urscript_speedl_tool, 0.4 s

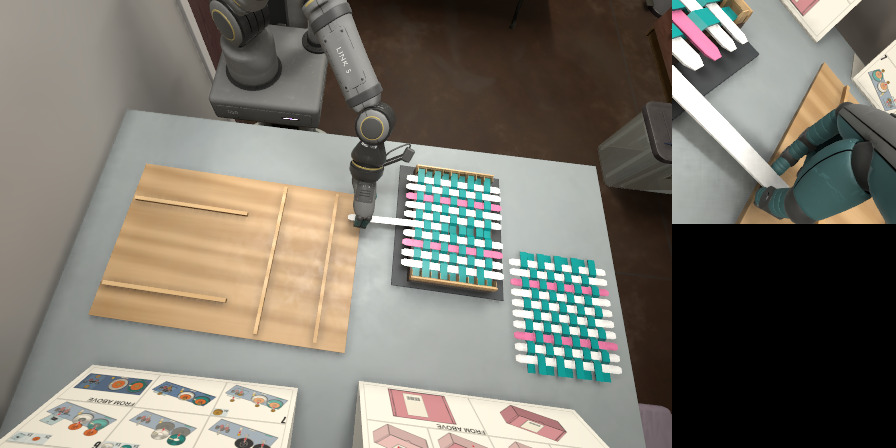R 87 663 247, 0 100 0, -16 0 -99, 6, tips 13 26 105, 13 53 105, 5 37 61. Base. Camera 690, 4 94 33, 100 -5 0

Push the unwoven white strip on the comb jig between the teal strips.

speedl(in_tool([-0.001, 0.001, -0.018, 0.00, 0.00, 0.00]), a=5)
rq_move(242)
set_thumb([0.000, 0.000, 0.000])
set_index([0.000, 0.000, 0.000])
set_middle([0.000, 0.000, 0.000])
set_base([0.000, 0.000, 0.000])
